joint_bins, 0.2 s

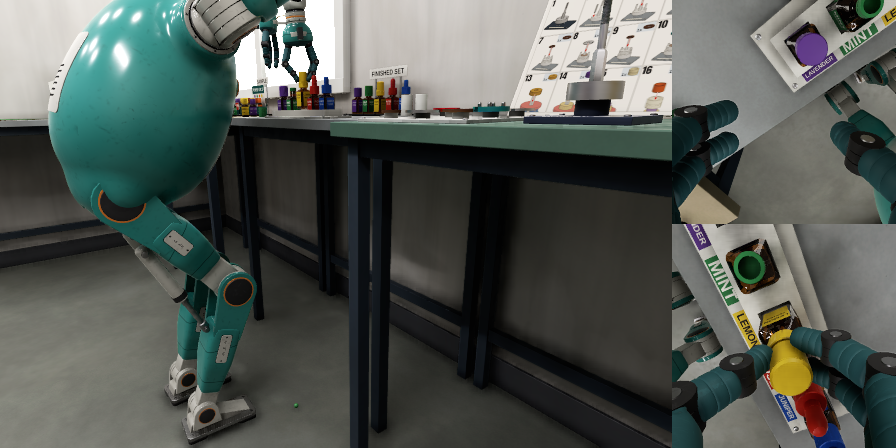R joints 148 49 -90 113 115 -78 110, 398 3 979, 9 3 -100, 94 -32 8, 13, tips 0 -15 144, 12 12 145, -12 18 146. L joints 133 78 -67 121 -58 101 -51, 380 170 1037, 0 0 -100, -64 -77 0, 60, tips 0 40 146, 12 -37 147, -12 -38 147. Torso joints 369. Base. Camera -270 -1100 883, 56 78 -28, 81 -58 -2

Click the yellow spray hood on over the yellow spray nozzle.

128 128 128 129 127 129 129 0 128 128 128 128 128 128 128 128 128 128 128 128 128 128 128 128 122 128 128 128 128 128 128 128 128 128 128 128 128 128
